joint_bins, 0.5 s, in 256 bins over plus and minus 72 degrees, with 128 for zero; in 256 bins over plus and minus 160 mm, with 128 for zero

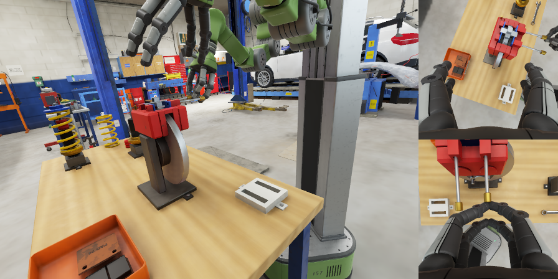R joints -48 -10 68 62 135 119 -120, 442 170 260, 34 24 -91, 58 -81 0, 0, tips 18 -4 146, 18 6 146, -18 5 146, -18 -4 146. L joints 48 -4 89 40 105 -158 93, 473 435 374, 43 -32 -85, -61 -79 -1, 126, tips 18 74 147, 18 -74 146, -18 -74 146, -18 74 146. Torso joints 740. Base. Camera 430 839 331, -2 -95 -32, -99 6 -11

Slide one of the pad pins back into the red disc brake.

130 151 116 112 134 119 131 0 128 134 123 128 121 119 128 121 119 128 135 119 128 127 129 128 128 128 128 255 128 128 128 128 128 128 128 128 128 128 128 128 128 128 128 128
